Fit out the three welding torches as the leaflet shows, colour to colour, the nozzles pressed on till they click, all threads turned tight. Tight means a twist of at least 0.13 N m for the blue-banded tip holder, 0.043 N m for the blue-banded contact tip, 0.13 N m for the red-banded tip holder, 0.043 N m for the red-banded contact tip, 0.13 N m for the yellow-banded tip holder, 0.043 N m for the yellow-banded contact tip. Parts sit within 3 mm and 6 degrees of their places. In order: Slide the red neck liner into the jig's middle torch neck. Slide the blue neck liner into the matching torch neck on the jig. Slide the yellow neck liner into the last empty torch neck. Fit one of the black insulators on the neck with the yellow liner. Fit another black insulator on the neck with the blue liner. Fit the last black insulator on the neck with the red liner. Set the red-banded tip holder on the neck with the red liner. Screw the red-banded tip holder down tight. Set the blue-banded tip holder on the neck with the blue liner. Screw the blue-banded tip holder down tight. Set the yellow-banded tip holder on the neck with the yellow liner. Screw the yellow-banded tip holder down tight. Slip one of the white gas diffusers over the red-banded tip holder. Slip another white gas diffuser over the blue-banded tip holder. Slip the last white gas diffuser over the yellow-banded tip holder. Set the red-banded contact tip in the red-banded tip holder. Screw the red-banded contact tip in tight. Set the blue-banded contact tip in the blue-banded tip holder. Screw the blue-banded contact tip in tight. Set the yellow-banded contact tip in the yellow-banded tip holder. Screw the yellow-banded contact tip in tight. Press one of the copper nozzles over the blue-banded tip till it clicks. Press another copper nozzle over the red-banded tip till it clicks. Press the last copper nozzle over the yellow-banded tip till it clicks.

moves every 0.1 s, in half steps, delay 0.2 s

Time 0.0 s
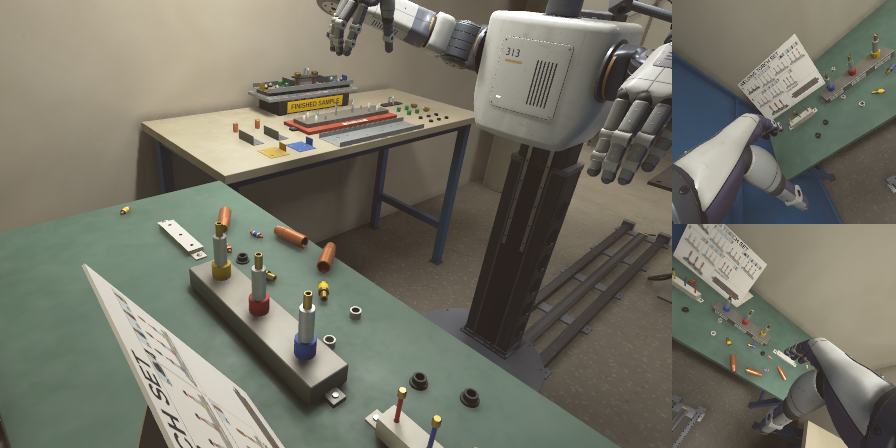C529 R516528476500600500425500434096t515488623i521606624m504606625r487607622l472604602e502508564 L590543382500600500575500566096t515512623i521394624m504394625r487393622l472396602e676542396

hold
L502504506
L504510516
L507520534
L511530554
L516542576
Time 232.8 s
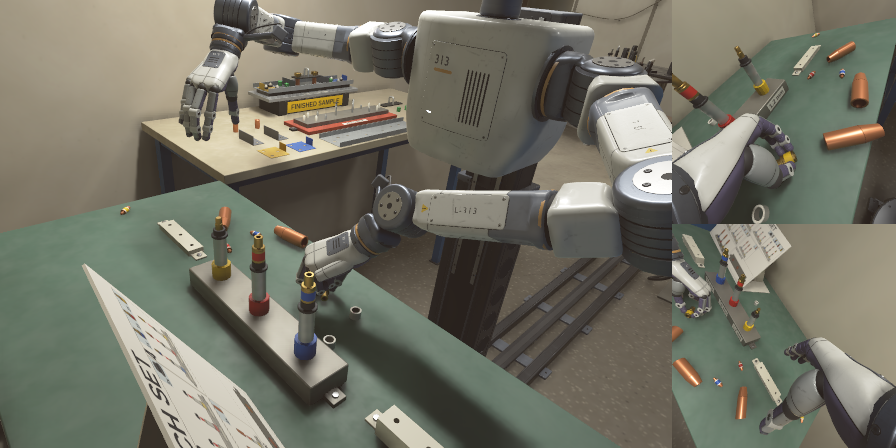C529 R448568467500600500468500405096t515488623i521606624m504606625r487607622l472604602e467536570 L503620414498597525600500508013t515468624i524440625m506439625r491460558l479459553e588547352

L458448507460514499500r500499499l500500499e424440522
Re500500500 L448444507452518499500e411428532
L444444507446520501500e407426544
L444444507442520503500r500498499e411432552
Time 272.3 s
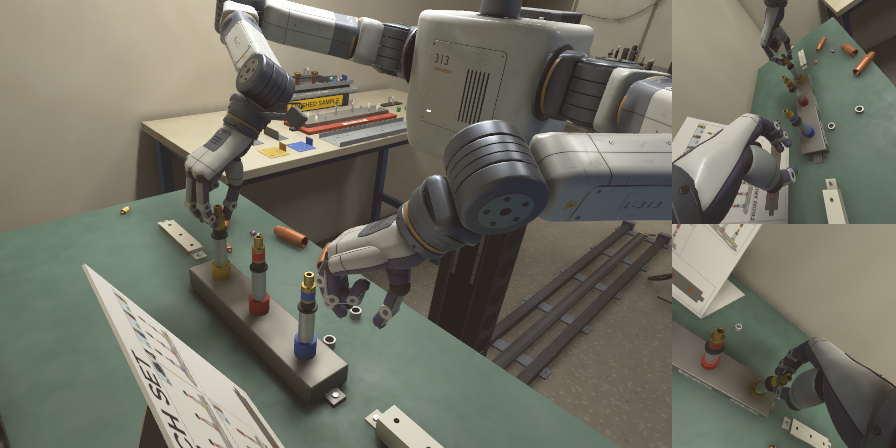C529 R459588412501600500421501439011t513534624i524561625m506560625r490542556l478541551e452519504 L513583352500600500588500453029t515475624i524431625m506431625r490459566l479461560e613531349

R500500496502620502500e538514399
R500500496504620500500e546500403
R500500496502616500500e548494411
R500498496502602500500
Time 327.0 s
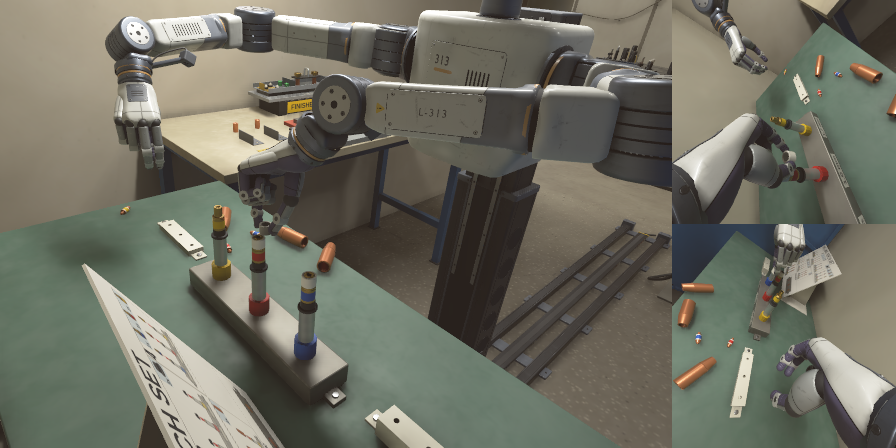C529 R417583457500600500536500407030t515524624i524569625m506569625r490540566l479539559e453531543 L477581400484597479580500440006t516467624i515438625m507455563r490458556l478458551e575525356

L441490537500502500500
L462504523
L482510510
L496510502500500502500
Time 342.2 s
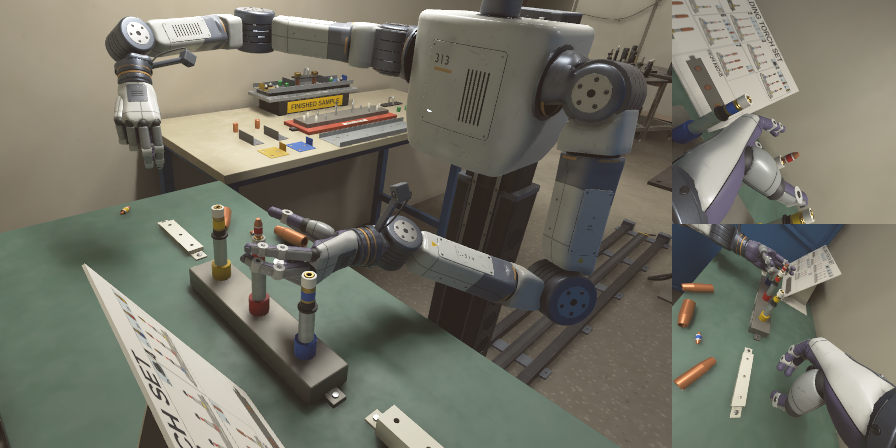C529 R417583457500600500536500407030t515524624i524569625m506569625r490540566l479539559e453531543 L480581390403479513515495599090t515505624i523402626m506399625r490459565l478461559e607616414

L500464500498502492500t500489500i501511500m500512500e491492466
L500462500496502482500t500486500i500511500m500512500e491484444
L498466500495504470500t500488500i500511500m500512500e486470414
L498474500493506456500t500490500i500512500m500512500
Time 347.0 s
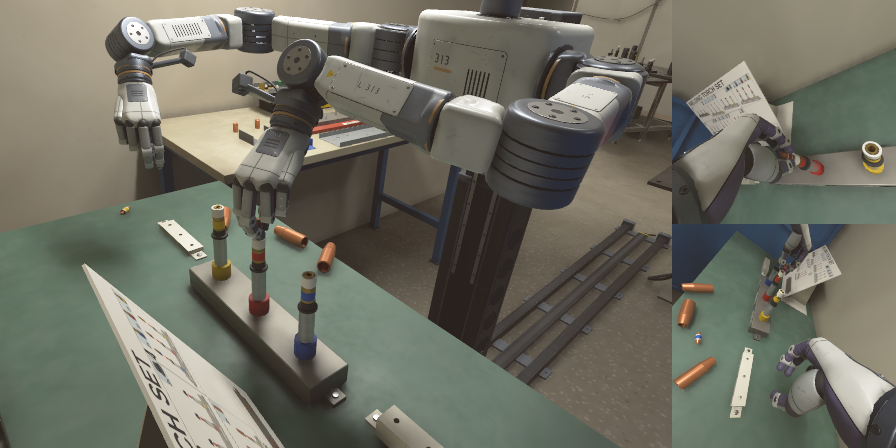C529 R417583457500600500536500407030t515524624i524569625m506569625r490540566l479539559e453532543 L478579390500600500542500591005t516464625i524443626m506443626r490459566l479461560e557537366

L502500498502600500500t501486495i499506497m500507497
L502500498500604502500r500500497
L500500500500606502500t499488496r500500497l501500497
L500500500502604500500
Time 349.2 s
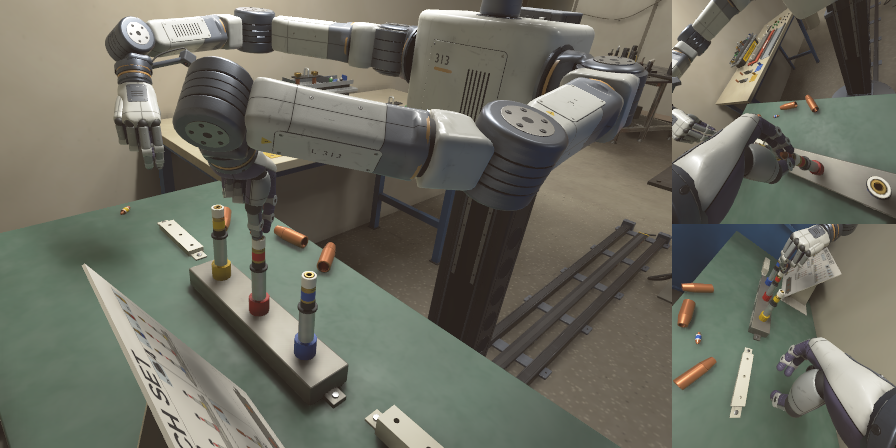C529 R417583457500600500536500407030t515524624i524569625m506569625r490540566l479539559e453531543 L478579390500600500491500400003t516462624i524444625m506444626r490457556l478458551e551541371

L502500500500442500500t500503500e555514457
L504500500500412500500
L504502498500394500500t499502500m500498500r500500503l500500503e597508438
L504500500502388502500i500499500r500501503l501501503
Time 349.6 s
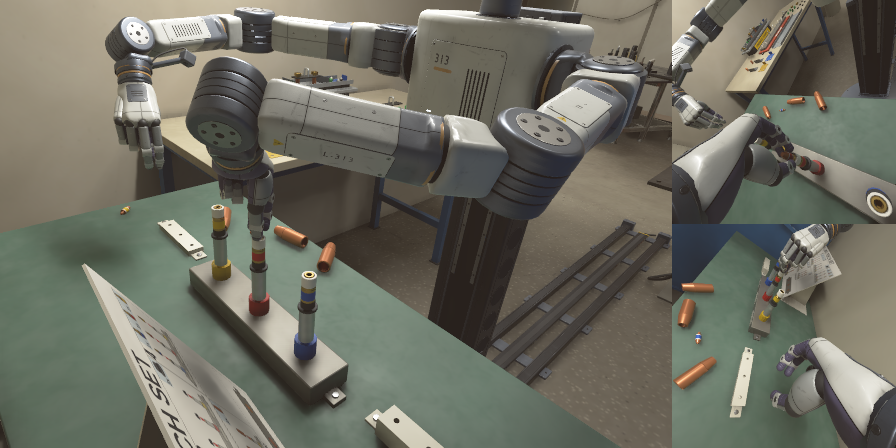C529 R417583457501600500536500407030t515524624i524569625m506569625r490540566l479539559e453531543 L478579390500600500512500401011t516466624i524440625m506440626r490458556l478459551e556542367

L502498502502394502500r500501507l501502506
L500498504502402502500l501500504
L500500502500406500500l500500503
L500502502500406500500r500501503l500500502
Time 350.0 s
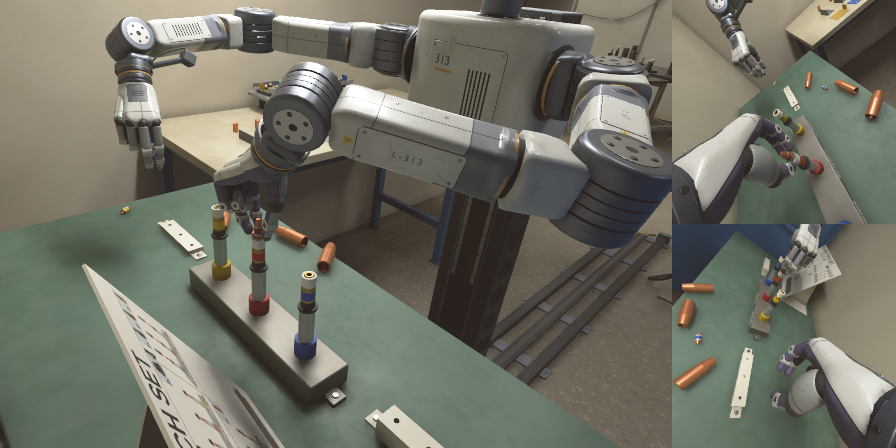C529 R417583457500600500536500407030t515524624i524569625m506569625r490540566l479539559e453532543 L478579390501600500576500435014t515468624i524439625m506438626r490459560l478460554e573542356

L500500502500404500500r500500502l500500502
L500500504500400502500r500500502
L500500502500396500500l501500501
L498500502500390500500
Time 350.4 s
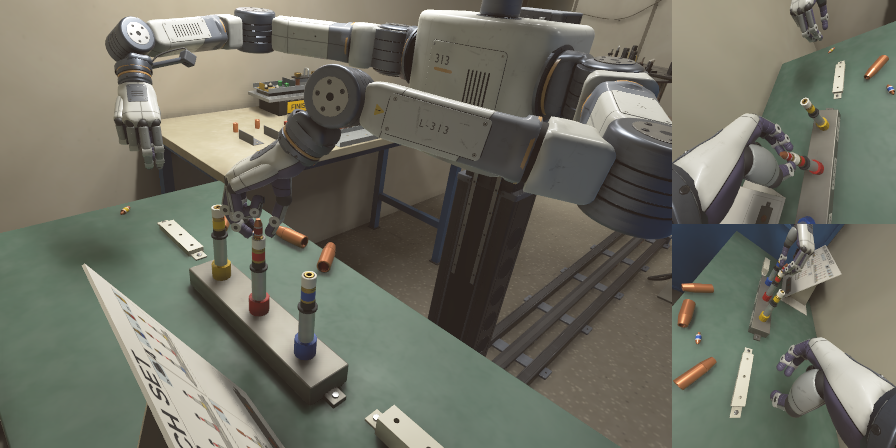C529 R417583457500600500536500407030t515524624i524569625m506569625r490540566l479539559e453532543 L478579390501600500600499496015t515468624i524439625m506438626r490460565l478461558e578537354

L496500502500386500500
L496500502500386500500
L498500500500384498500e409488560
Re500498500 L500502502500384496500e411456568
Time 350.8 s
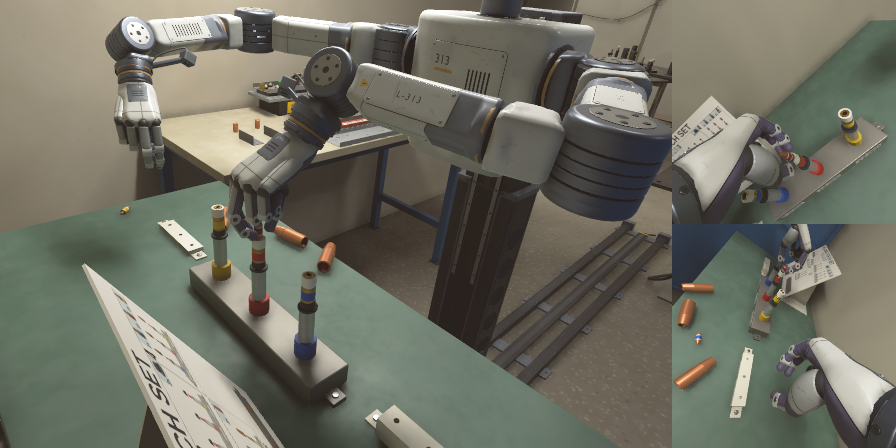C529 R417583457500600500536500407030t515524624i524569625m506569625r490540566l479539559e453532543 L478579390499600501576500565015t515468624i524439625m506438626r490459566l479461559e567536359

L500500502498384496500e417428574
L500500500498392496500e427426575
L500498500500412498500e449438563
L500498500500440498500e467460547
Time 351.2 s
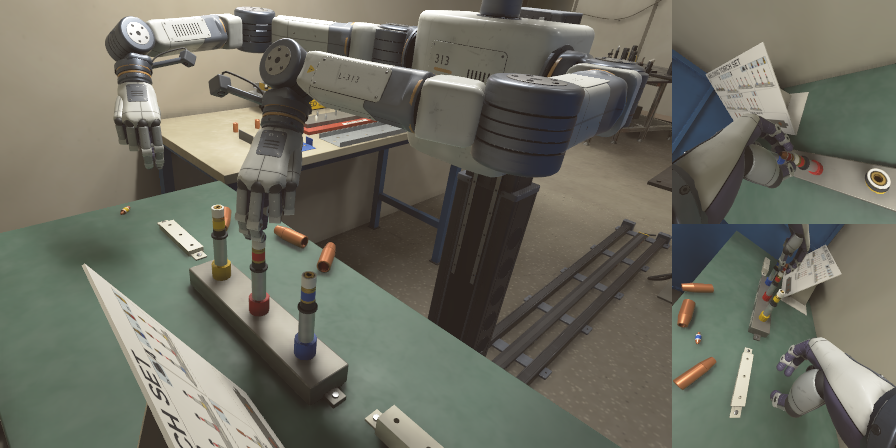C529 R417583457500600500536500407030t515524624i524569625m506569625r490540566l479539559e453531543 L478580391499600500506500600015t515468624i524439625m506438626r490459566l479461559e550529372

L500498500500470498500
hold
hold
hold
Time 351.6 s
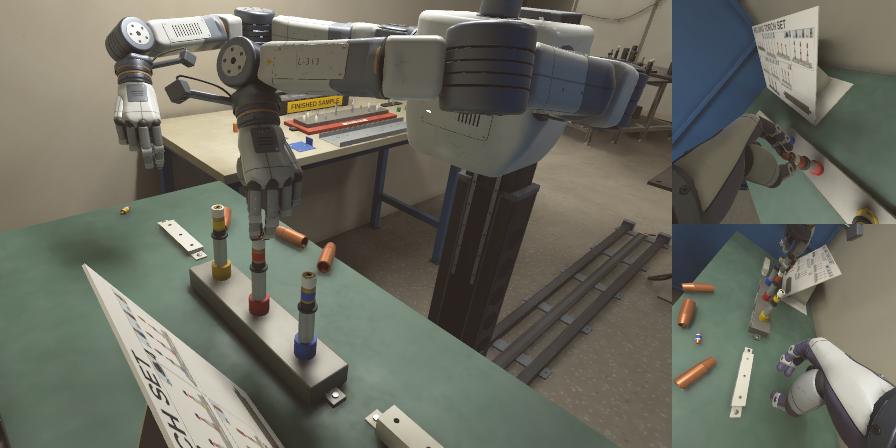C529 R417583457500600500536500407030t515524624i524569625m506569625r490540566l479539559e453531543 L478579390500600499461500592015t515468624i524439625m506438626r490459566l479461559e543520381

Lt500495500i500504500m500506500e500492502
L498500500500502500500
L498498500500504500500i500504500m500506500e504482502
L500500500500508500500t500495500i499504500m500506499e504484500
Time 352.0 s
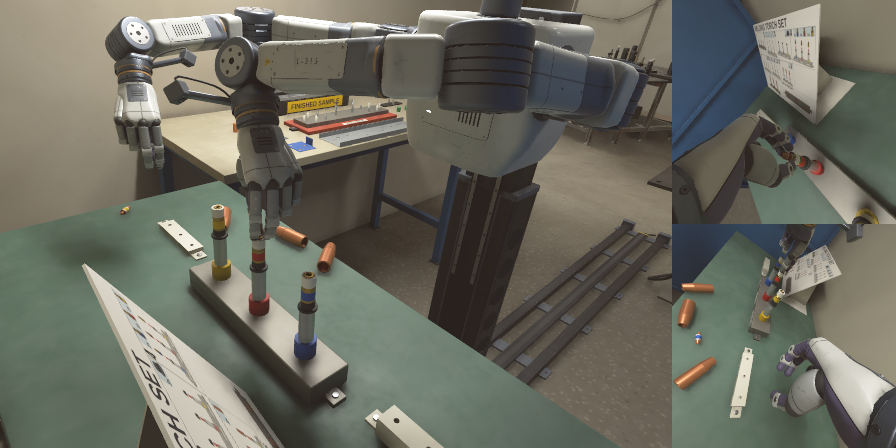C529 R417583457500600500536500407030t515524624i524569625m506569625r490540566l479539559e453531543 L478579391500600500461500592011t515466624i524440625m507440626r490459566l479461559e542520382

L500500500500518500500t499500500i500504500m500501499e510482494
L500500500500532500500t500499500i499500500m500502499
L500500500500556500500t500494498i499501499m499504498r500500499
L502500500502580500500t501488496i499503498m499506497r500500497l500500498
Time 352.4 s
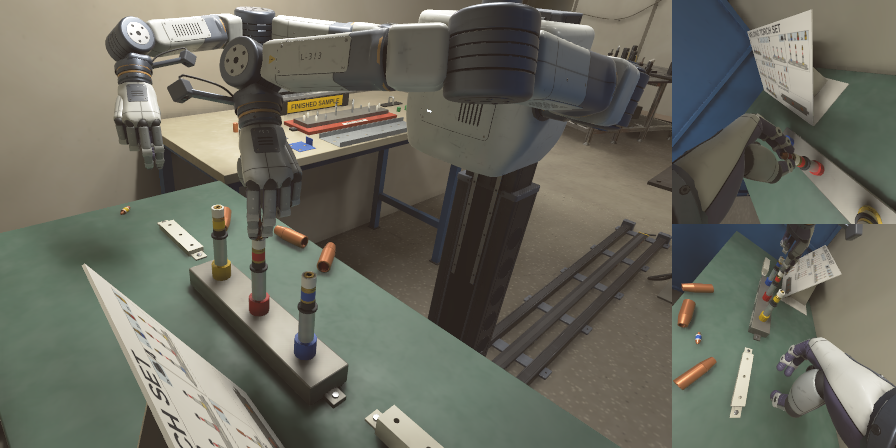C529 R417583457500600500536500407030t515524624i524569625m506569625r490540566l479539559e453531543 L478579390500600499469501595006t515464625i524444626m507443626r490460566l479461559e543517382

L502500500502600500500t501486495i499506498m499507497
L502500498500612502500r500500497l500500497
L502500498500616502500t500488496r500500497
L502500498500618502500l501499498e591506436
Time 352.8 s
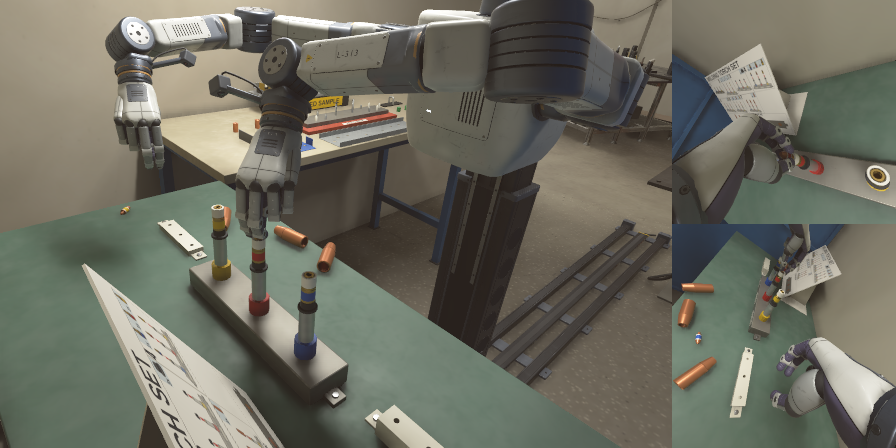C529 R417583457500600500536500407030t515524624i524569625m506569625r490540566l479539559e453531543 L478579391500600500527500596003t516462624i524444625m506445625r490460563l479461557e552514373

L500500498502616500500r500500497l501499498
L500500498502612500500
L500500498502600502500t499489496i499506498r500500497l500500498e559520467
L500498498502590502500
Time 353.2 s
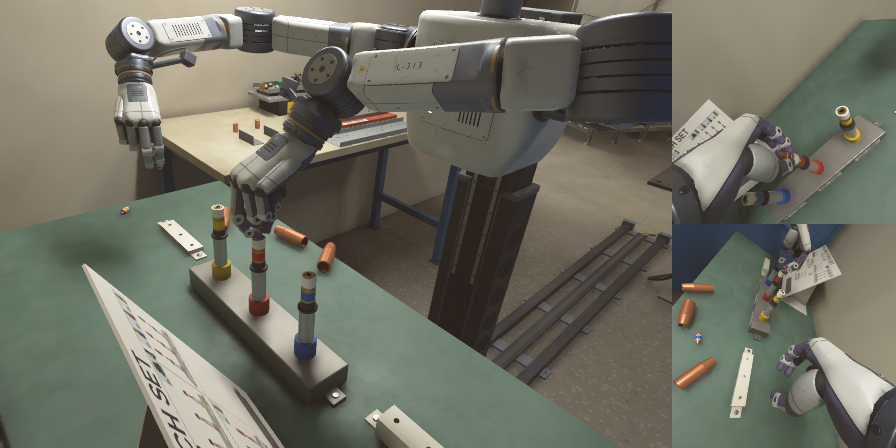C529 R417583457500600500536500407030t515524624i524569625m506569625r490540566l479539559e453531543 L478579390501600500589499545003t516462624i524444625m505445625r490460560l479460555e569515360

L500498498500582502500r499499498l500500498
L498500498500580502500
L498498498500578500500e496558494
L498498498500580500500r500499499l500499499
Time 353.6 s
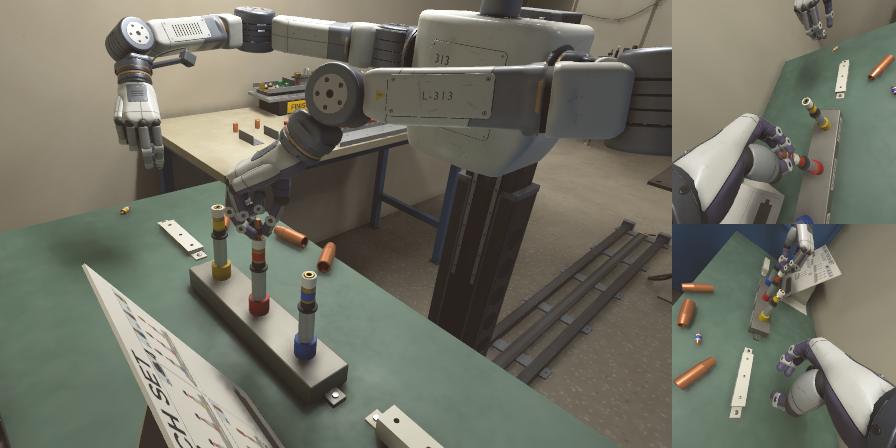C529 R417583457500600500536500407030t515524624i524569625m506569625r490540566l479539559e453531543 L478579390500600500599500484002t516462624i524444625m505445625r490459558l479460553e578520355

L498500498500586500500
L498500500500594500500
L498500500500604500500t499488496r500499499
L498500500500612500500
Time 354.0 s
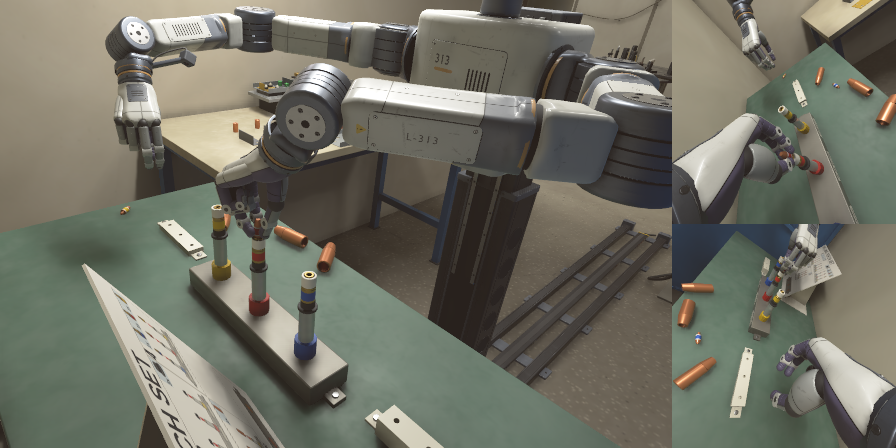C529 R417583457500600500536500407030t515524624i524569625m506569625r490540566l479539559e453531543 L478580390500600500574500433002t516462624i524444625m505445625r490458557l478459551e575531355

L498500500500606500500
L498498502500590498500
L498498502498560498500e437488549
L500498502498530498500
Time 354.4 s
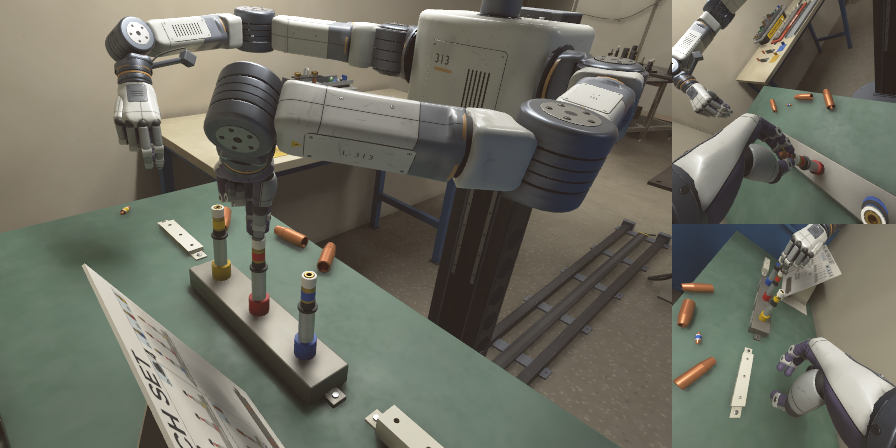C529 R417583457500600501536500407030t515524624i524569625m506569625r490540566l479539559e453531543 L478580389499600501518501402002t516462624i524444625m505445625r490458556l478459551e559537364

Lt498488496m501504499
hold
Lt498489496
Lt499494498i499502499m500502499
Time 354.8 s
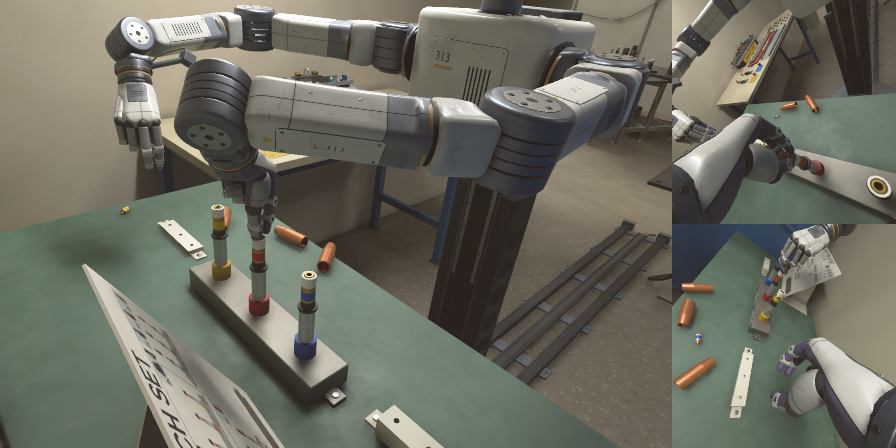C529 R417583457500600500536500407030t515524624i524569625m506569625r490540566l479539559e453530543 L478579390500600501491501400002t515462624i524444625m506445625r490458556l478459551e552536370

L500500500t500500499i500499500m499500500
L500500500500488500500t500502500i500497500m499498500
L500500500500470500500t500504500i500496500m499495500
L502500500500440500500t500505500i500495500m500493499r500501502l500501502
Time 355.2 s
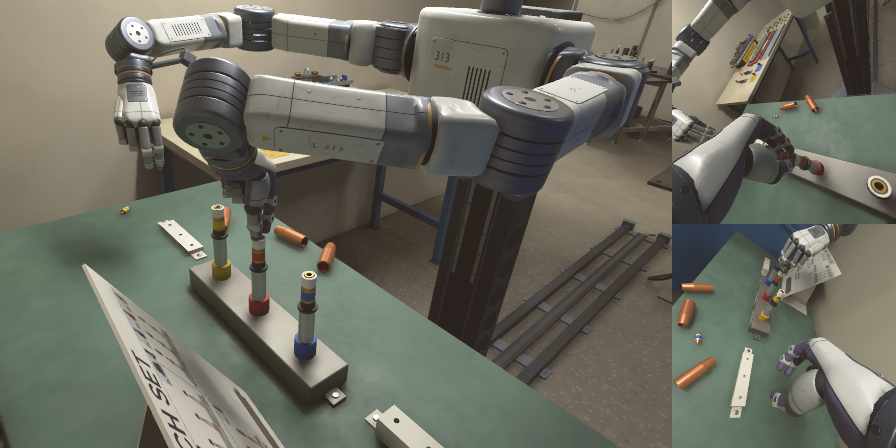C529 R417583457500600500536500407030t515524624i524569625m506569625r490540566l479539559e453530543 L478579390500600500491500400004t516464624i524443625m506445626r490458556l478459551e551536371

L504500500498412500500r500501504l501503503e581504440
L504500498500392500500t500502500i500498500m501497500r500503505l500502505
Re500498498 L504498500500388500500r500501506l500501503e591476448
Re500502500 L502500502502396502500l500500502e575454462
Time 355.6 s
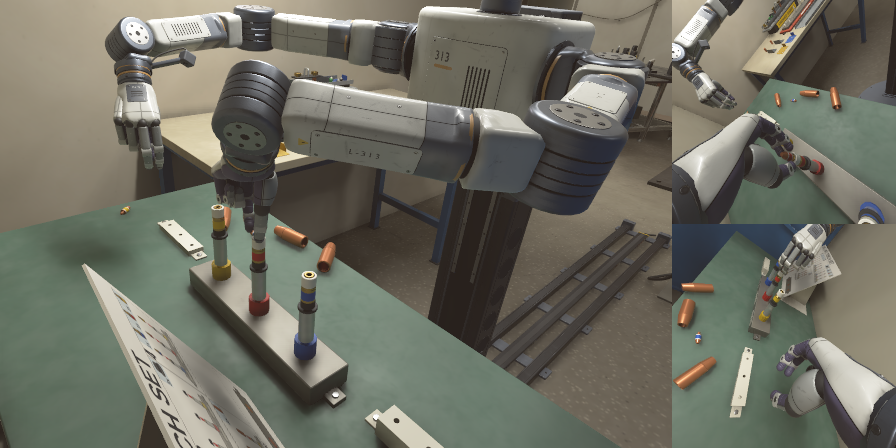C529 R417583457501600500536500407030t515524624i524569625m506569625r490540566l479539559e453530543 L478580390501600499538499407015t515469624i524438625m506438625r490459559l479461554e561537363

L500498504502408502500r500499503l501500502
L500500502502414502500r500500502
L500500502500418502500r500500502
L502500500500420500500l500500502e502438506
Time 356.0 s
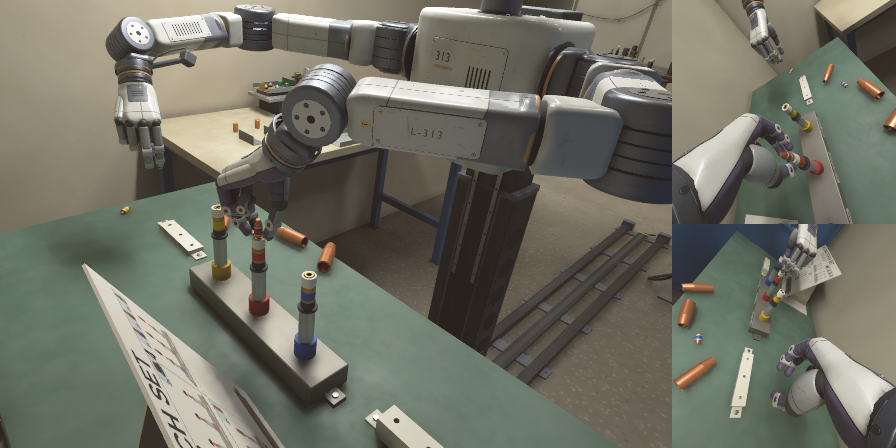C529 R417583457500600500536500407030t515524624i524569625m506569625r490540566l479539559e453530543 L478579390501600500589500454016t515469624i524438625m506438625r490459564l479461557e576530355

L500498502500420500500
L500498502500414500500
L498502504500406500500
L498502502500398500500e441478533
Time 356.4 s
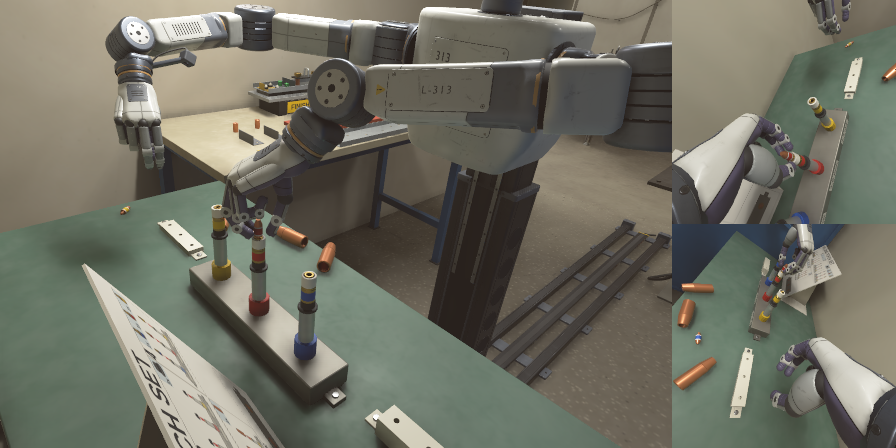C529 R417583457500600500536500407030t515524624i524569625m506569625r490540566l479539559e453530543 L478579390500600500600500509016t515469624i524438625m506438625r490460566l479461559e577519355

L498500500500390500500
L498498500500386498500e415484556
L496500502500384498500
L498500502498384498500
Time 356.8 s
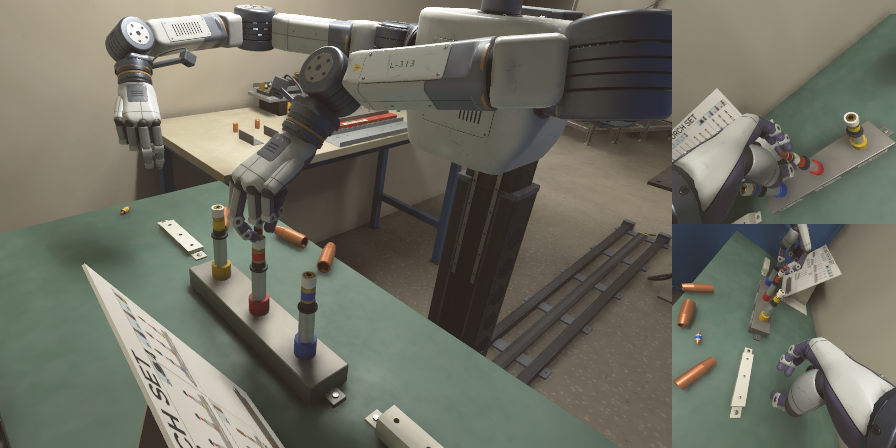C529 R417583457500600500536500407030t515524624i524569625m506569625r490540566l479539559e453530543 L478579390499600501569500573016t515469624i524438625m506438625r490460566l479461559e567515361

L500502502500384498500e419516568
L500502502500394498500
L500502502500412496500e447502559
L500502502502440496500
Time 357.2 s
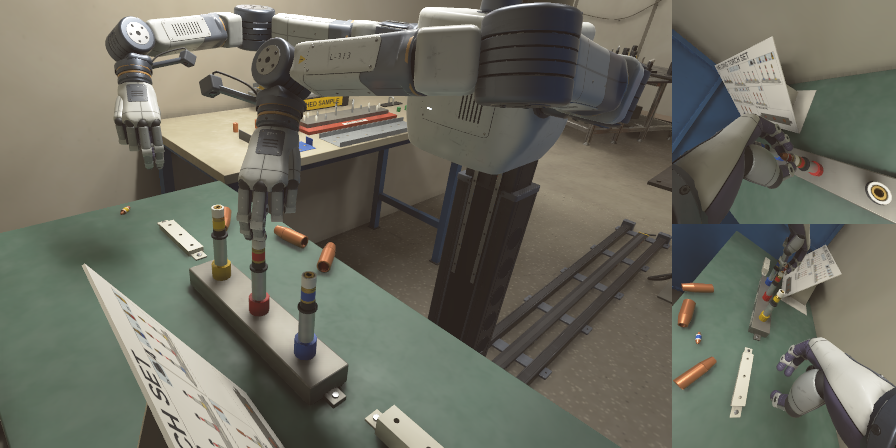C529 R417583457500600500536500407030t515524624i524569625m506569625r490540566l479539559e453530543 L478579390498600500496500600016t515469624i524438625m506438625r490460566l479461559e550516374

L500498500500470498500
hold
hold
hold
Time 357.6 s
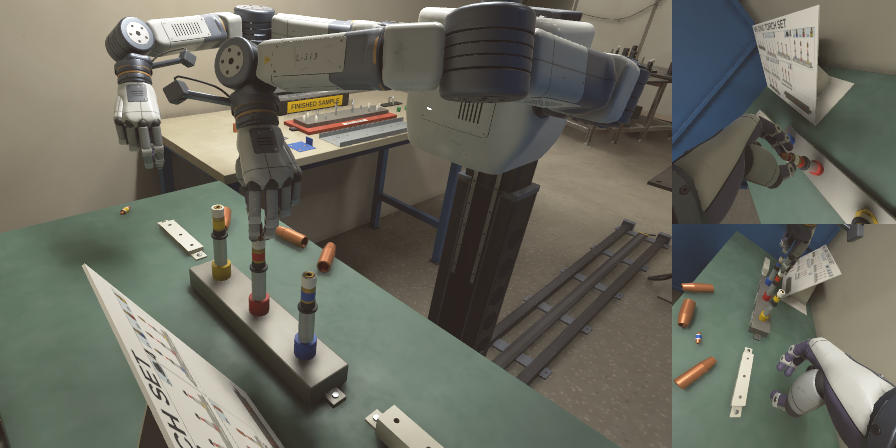C529 R417583457500600500536500407030t515524624i524569625m506569625r490540566l479539559e453530543 L478579390500600499461500592016t515469624i524438625m506438625r490460566l479461559e542517382

Lt500495500i500504500m500505500
L500500502500502500500
L500500502500504500500t500495500i499505500m500505500
L500500500500506500500t500495500i499505500m500505500
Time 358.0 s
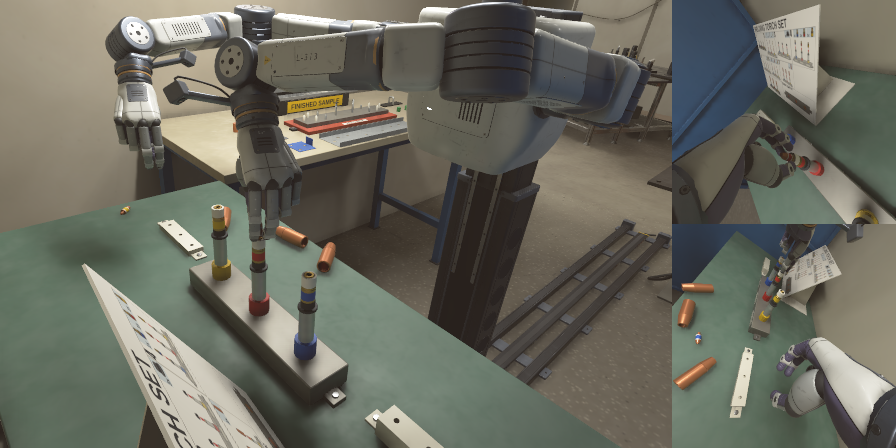C529 R417583457500600500536500407030t515524624i524569625m506569625r490540566l479539559e453530543 L478579390500600499461501592012t515467624i524440625m506440626r490460566l479461559e542517382

L500500500500516500500i500505500m500506500
L500500500500532500500t500497499i500501499m500502499e518484484
L502500500500558500500t500492496i499502498m500503497r500500498l500500499
L502502500502582500500t500491496i499503498r500500497l501500497
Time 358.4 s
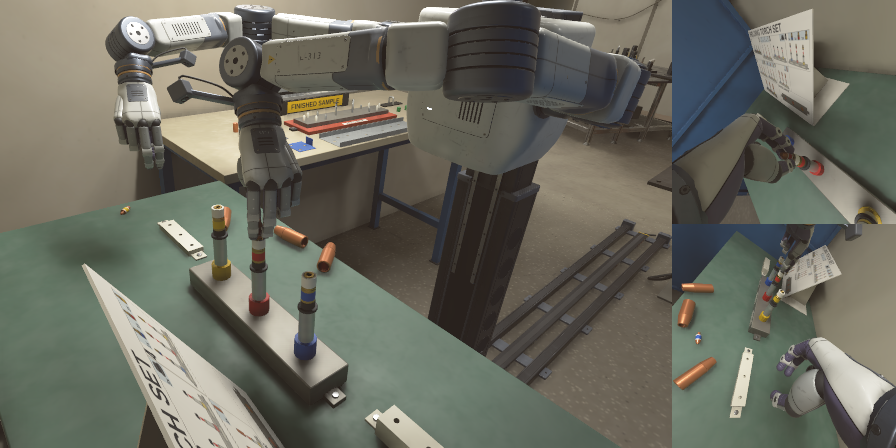C529 R417583457500600500536500407030t515524624i524569625m506569625r490540566l479539559e453530543 L478579390500600499469501595005t516464625i524444626m506444627r490460566l479461559e543516382

L502500498502600500500e565478443
L502498498500610502500i499504499m499504499r500500497
L502498498500616502500t500490497i499505499m499505498r500500497l501500498e585490436
L502500498500618500500t500489497l500500498
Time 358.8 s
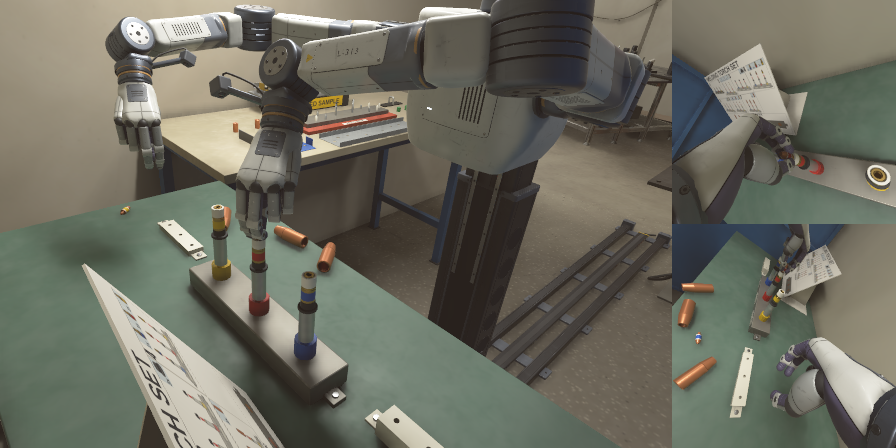C529 R417583457500600500536500407030t515524624i524569625m506569625r490540566l479539559e453530543 L478580390500600500528500596004t516462624i524443625m506444625r490460563l479461557e552512373

L502500498502616500500i499505498r500500497l500500498e585510444
L500500498502616502500i498506498m500505498l500500498e575508456
L500500498502602502500r500499497l500499498
L500498498502586502500
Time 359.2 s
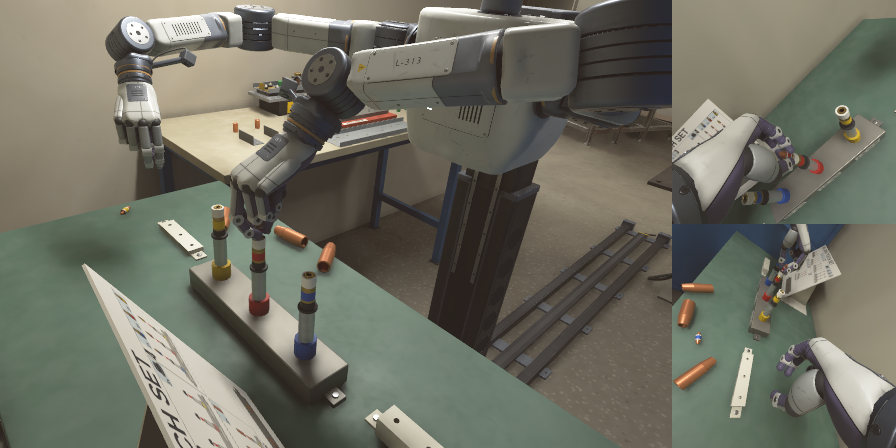C529 R417583457500600500536500407030t515524624i524569625m506569625r490540566l479539559e453530543 L478580390501600500589499545002t516461624i524444625m505444625r491460560l479461554e569512361

L498500498502578502500
L498500498502576502500t499490496r499499498l500499499
L498498498500576500500e502560490
L498498498500576500500
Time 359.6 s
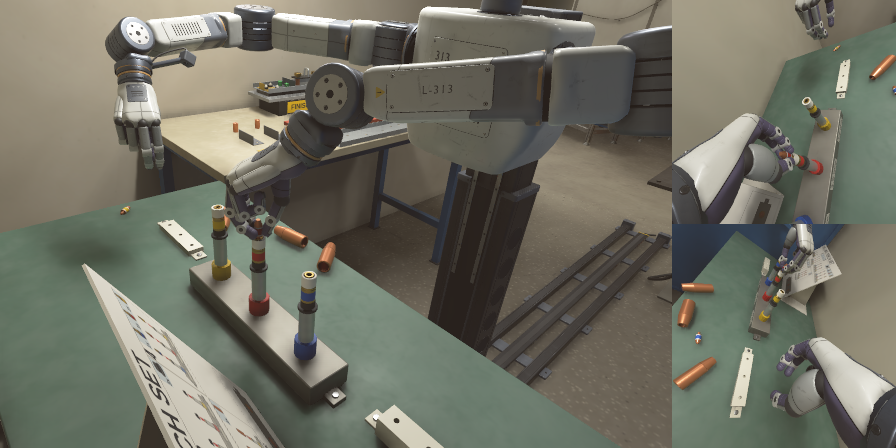C529 R417583457500600500536500407030t515524624i524569625m506569625r490540566l479539559e453530543 L478580390500600500599500485002t516462624i523444625m505445625r491459558l479460553e578516356

L498500500500584500500t498490496r500498499l500499499
L498500500500592500500
L498500500500600500500
L498500500500610500500
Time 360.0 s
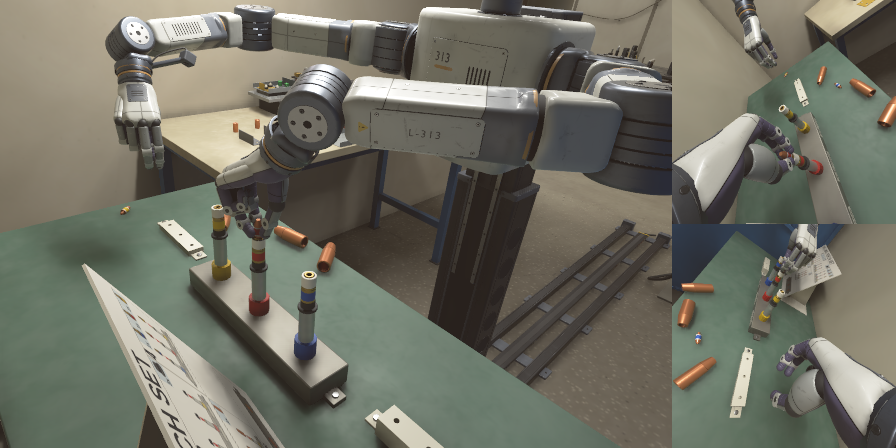C529 R417583457500600500536500407030t515524624i524569625m506569625r490540566l479539559e453530543 L478580390500600500576500435002t516462624i523444625m506445625r490457556l478459551e575528355

L498500500500608500500e405508560
L498500502500594500500
L498498502498566500500
L500498502498534500500
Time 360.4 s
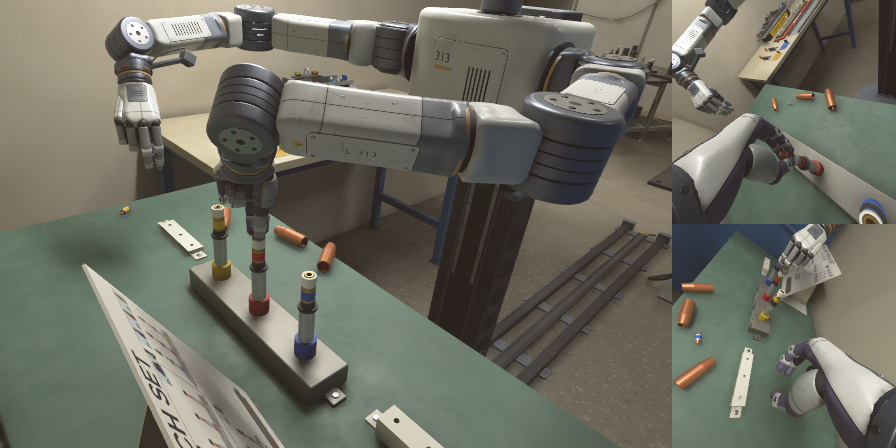C529 R417583457500600501536500407030t515524624i524569625m506569625r490540566l479539559e453530543 L478580390500600501513501401002t516462624i523444625m506445625r490457556l478458551e560535364

hold
hold
Lt498491497i499504498m500503498
L500498500498496498500t499497499i500502499m500501499
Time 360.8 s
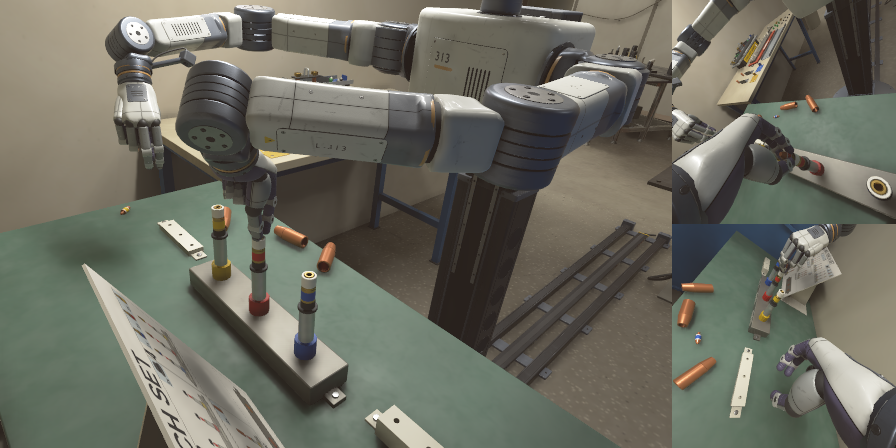C529 R417583457500600500536500407030t515524624i524569625m506569625r490540566l479539559e453530543 L478580390500600501491501400003t516462624i523444625m506445625r490457556l478458551e552534370

L500498500498482498500t500501500i500499500m500499500
L500498500500462500500t500503500i500497500m500497500
L502500500500430500500t500504500i500496500m500496500e567500449
L502500500500402500500
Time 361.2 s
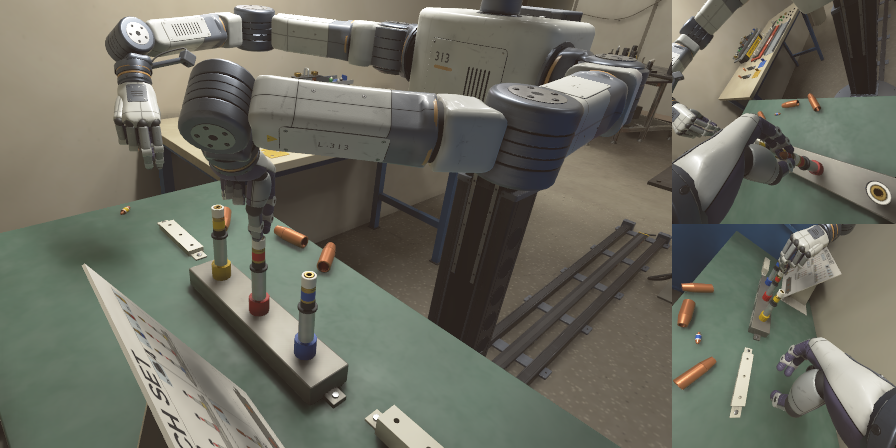C529 R417583457500600500536500407030t515524624i524569625m506569625r490540566l479539559e453530543 L478580390501600500499500400005t516464624i524443625m505444625r490457556l478458551e553534369

L504500500500390500500i500498500e597478440
L504500500500390502500i500498500m500497500r500502504l500502504e587456454
L502500502500402502500t499501500r500501503l500501503
L500500502500412502500m501498500r500502507l501502506e542436487
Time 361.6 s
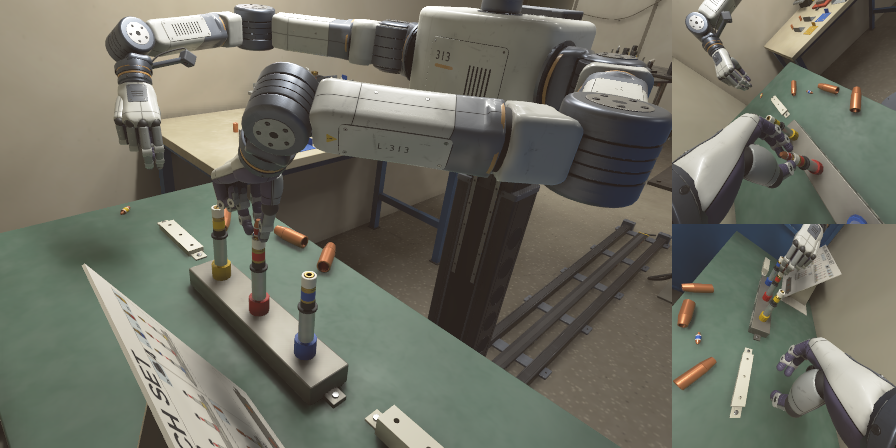C529 R417583457500600500536500407030t515524624i524569625m506569625r490540566l479539559e453530543 L478580390501600500561499421012t516467624i523439625m505441625r490457556l478458551e568533359

L500502502500420502500r500501504
L500498500500422502500r500500504l500500503
L500498502502424500500r500500502l500500502e496430516
L500500502502424500500r500500502l500500502
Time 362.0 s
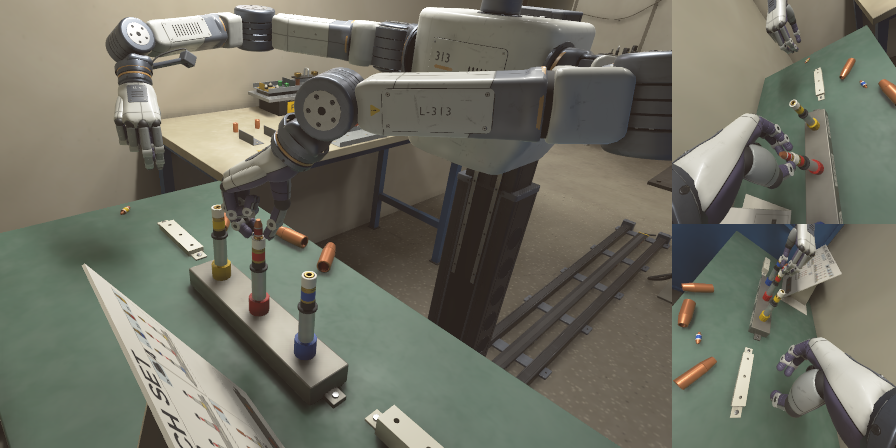C529 R417583457500600500536500407030t515524624i524569625m506569625r490540566l479539559e453530543 L478580390500600500596500471014t515468624i524438625m506438625r490459562l479461557e577520355

L500500502500420500500
L500500502500412500500r500500502e459468529
L498500502500404500500r500501501
L498500500500394500500r500501501e429476549
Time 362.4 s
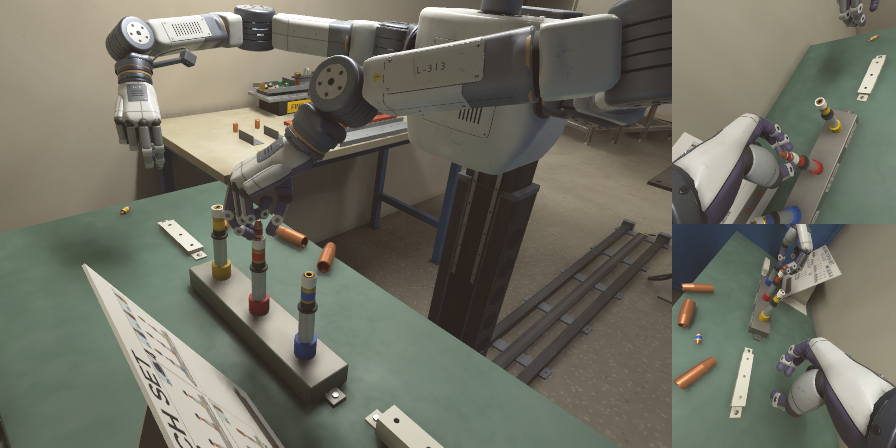C529 R417583457500600500536500407030t515524624i524569625m506569625r490540566l479539559e453530543 L478580390500600500597500525014t515468624i524438625m506438625r490459565l478461559e575509359

L498502502500388498500
L496500502498384498500
L496500502500384498500e413510568
L498502502500384498500
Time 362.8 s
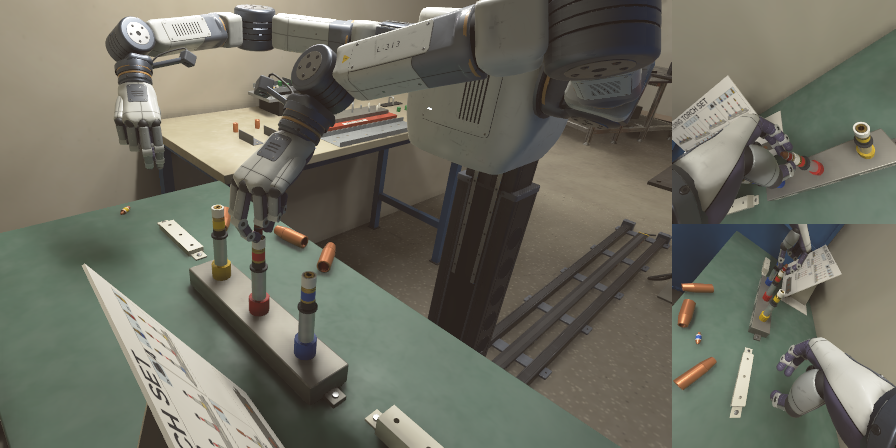C529 R417583457500600500536500407030t515524624i524569625m506569625r490540566l479539559e453530543 L478580390499600501555500584014t515468624i524438625m506438625r490460566l478461559e562505368

L500500502500392498500
L502502502500410498500e445526551
L502502502502436498500
L500502502502468498500
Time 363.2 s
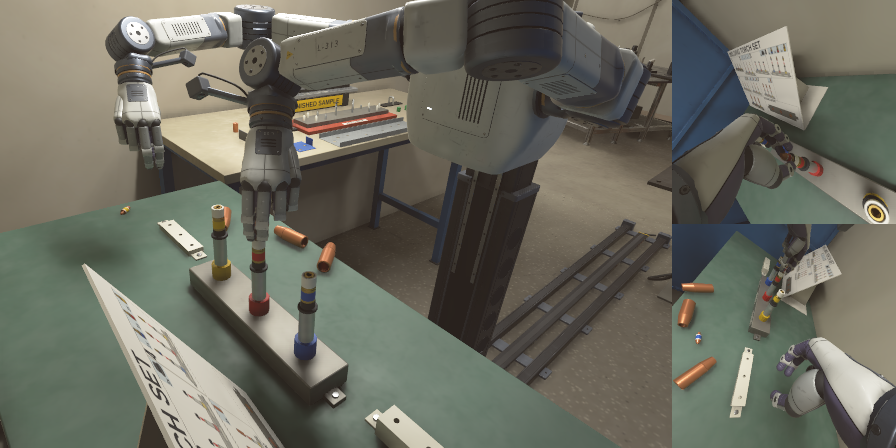C529 R417583457500600500536500407030t515524624i524569625m506569625r490540566l479539559e453530543 L478579390499600499481500598014t515468624i524438625m506438625r490460566l478461559e547508380

L500500502
hold
hold
Lt500496500i500504500m500504500
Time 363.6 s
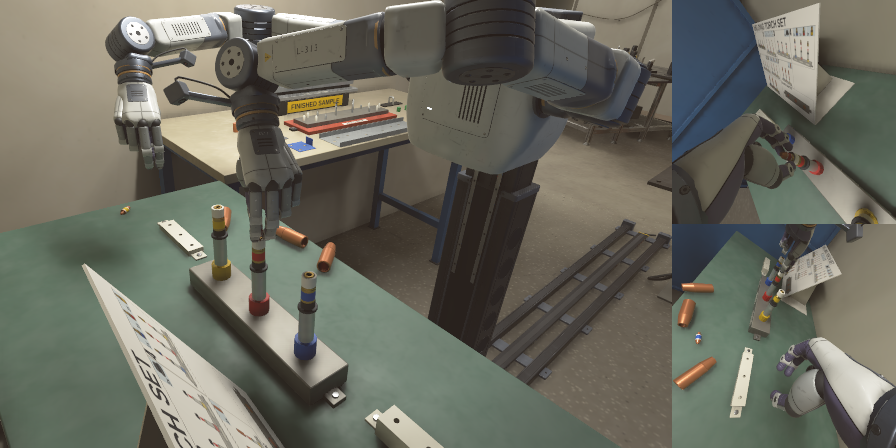C529 R417583457500600500536500407030t515524624i524569625m506569625r490540566l479539559e453530543 L478580391500600500461500592014t515468624i524438625m506438625r490460566l478461559e542511385

hold
L500498498500504500500i500504500m500504500
L500498498500508500500t500497500i500505500m500505500
L500500500500518500500t500499500
L500500500500530500500t500501500i500505500m499500500
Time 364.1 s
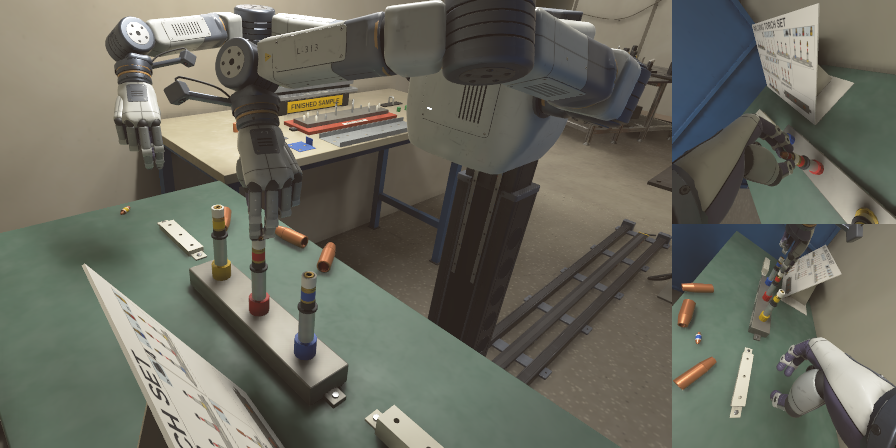C529 R417583457500600500536500407030t515524624i524569625m506569625r490540566l479539559e453530543 L478580390500600500462500592008t515464624i524442625m506442625r490460566l478461559e542511384

L502500500500556500500t500497499i500501499m500501499
L502502500500582500500t500492497i499503498m500503498r500500498l501500499e547472459
L502500500500602500500t500490497m500504498r500500497l501500497
L502500500500610500500t500490497i499504498m500504498
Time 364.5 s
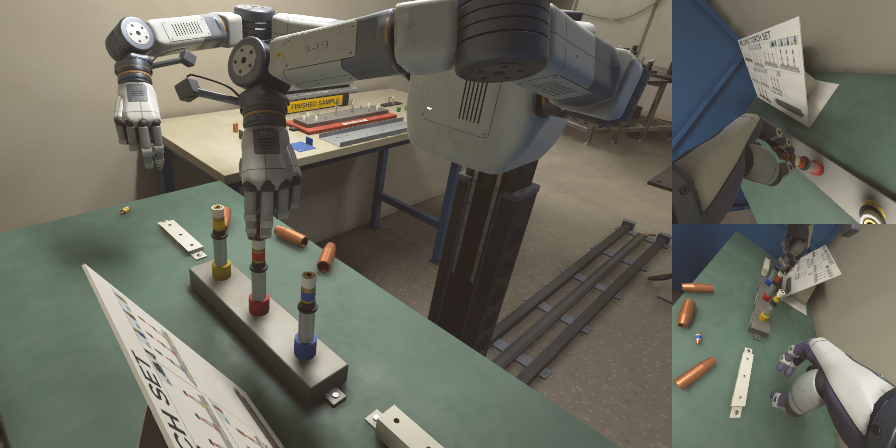C529 R417583457500600500536500407030t515524624i524569625m506569625r490540566l479539559e453530543 L478579390500600500483500599006t515465624i524445626m506443625r490460566l478461559e546509381

L502500500500616502500t500490497i499505498m500505498r500500497e585492432
L502500498502616502500t500489497i499506498r500500497l500500498
L502498498502616500500l500500498e585510440
L502500498500612500500r500500497l500499498e573510455
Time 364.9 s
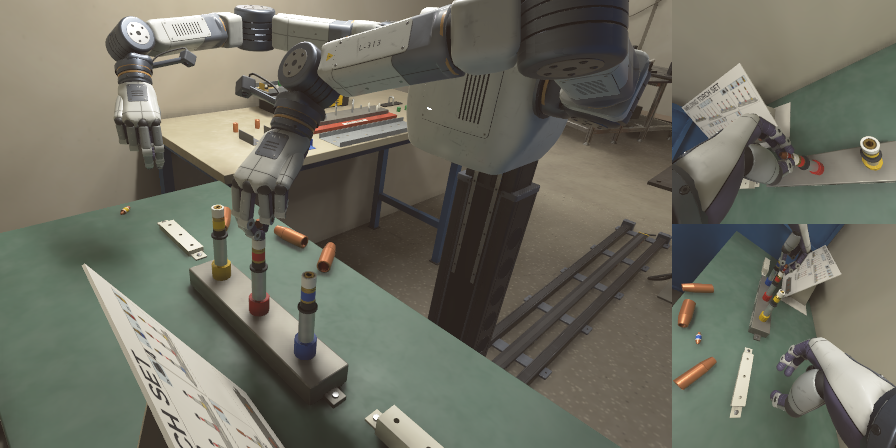C529 R417583457500600500536500407030t515524624i524569625m506569625r490540566l479539559e453530543 L478580390500600500555500583004t516463624i524444625m506444625r490460563l479461556e559505369

L500500498500600502500i498506498m499506497l501499498
L500500498502584502500r500499497l500499498e538518477
L500500498502574500500
L498498498502572500500
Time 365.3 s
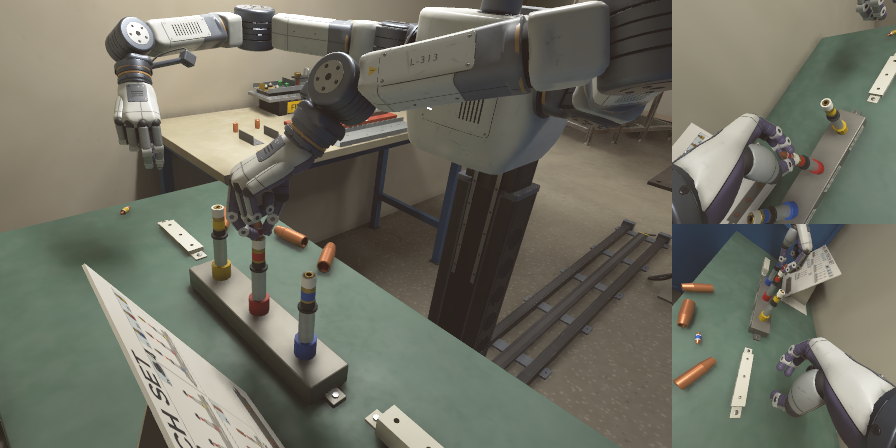C529 R417583457500600500536500407030t515524624i524569625m506569625r490540566l479539559e453530543 L478580390500600499598500520003t516462624i524444625m507444625r490460559l479460554e574507360

L498498500502572502500r499499498l500499498e512582476
L498498498502572502500e498602482
L500500498500578500500e484608494
L498500498500588500500t499491496i499505498m500505498r500498499
